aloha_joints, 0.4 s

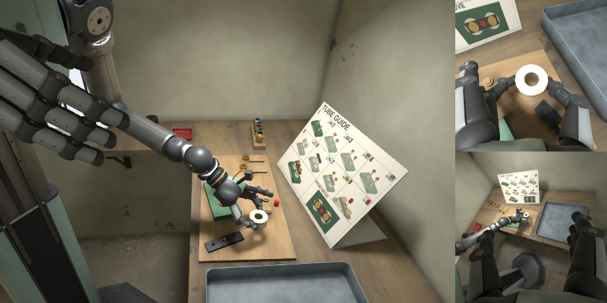R joints 95 58 -55 137 -64 11 -138, 440 -49 572, 35 71 -61, 82 -55 -17, 126, tips 0 -75 145, 23 74 147, 0 74 147, -23 74 147. L joints -23 16 0 112 1 -40 110, 507 325 81, 76 10 -64, 13 -99 1, 40, tips 0 30 144, 23 -89 139, 0 -28 146, -23 -89 139. Torso joints 924. Base. Camera 707 -227 695, -40 73 -56, 87 49 3
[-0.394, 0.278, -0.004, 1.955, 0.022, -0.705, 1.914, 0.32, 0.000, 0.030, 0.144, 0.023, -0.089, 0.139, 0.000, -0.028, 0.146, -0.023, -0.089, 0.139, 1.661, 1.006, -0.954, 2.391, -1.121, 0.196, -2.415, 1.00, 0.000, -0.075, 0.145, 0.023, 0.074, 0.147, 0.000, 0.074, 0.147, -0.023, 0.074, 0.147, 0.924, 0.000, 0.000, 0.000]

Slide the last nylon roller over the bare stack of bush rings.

[-0.615, 0.535, 0.284, 2.076, -0.546, -0.420, 2.211, 0.20, 0.000, 0.021, 0.142, 0.023, -0.084, 0.143, 0.000, -0.012, 0.141, -0.023, -0.080, 0.145, 1.661, 1.007, -0.954, 2.390, -1.121, 0.196, -2.416, 1.00, 0.000, -0.075, 0.145, 0.023, 0.074, 0.147, 0.000, 0.074, 0.147, -0.023, 0.074, 0.147, 0.924, 0.000, 0.000, 0.000]
